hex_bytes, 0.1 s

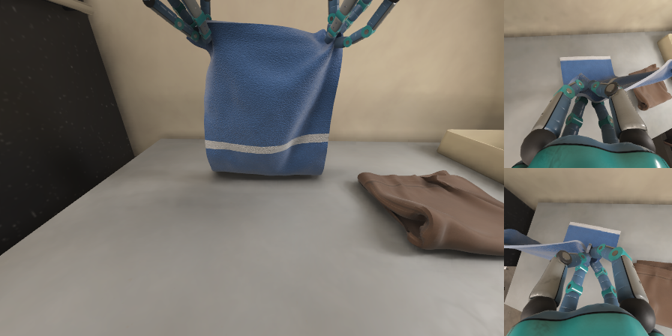R 134 -47 368, -28 69 67, 66 64 -40, 5, tips 0 -4 120, 13 0 122, 0 14 124, -4 0 127. L -83 -48 379, 38 69 62, 69 -65 31, 1, tips 0 10 124, 8 0 126, 0 -5 127, -7 0 124. Base. Head 0 29. Camera 1068, 0 48 88, 100 0 0

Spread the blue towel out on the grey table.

78A87B80D7D17D0813FFC80080080080080080080080080080080080078277E80781F7D47E6FFF800800800800800800800800800800800800800800800800800
